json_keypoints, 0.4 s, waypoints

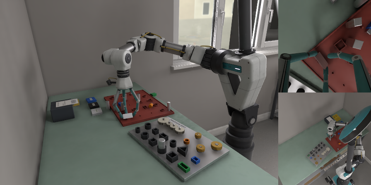R 617 -149 868, 0 0 -100, -91 -41 0, 41, tips 0 -31 199, 14 8 196, -26 20 199. Base. Camera 806 703 1301, -28 -90 -34, -95 31 -5
{"arm": {"points": [617.9, -149.5, 987.7, 645.2, -136.5, 867.6, 589.6, -161.4, 867.7], "thumb": [0.0, -31.3, 198.6], "index": [14.1, 8.3, 195.9], "middle": [-26.4, 19.8, 199.0]}, "base": [0.0, 0.0, 0.000]}

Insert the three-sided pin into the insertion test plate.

{"arm": {"points": [599.9, -113.9, 1035.0, 622.0, -108.4, 915.0, 577.3, -119.5, 915.1], "thumb": [0.0, -20.1, 196.5], "index": [13.8, 8.2, 195.8], "middle": [-16.4, 3.8, 195.1]}, "base": [0.0, 0.2, 0.000]}
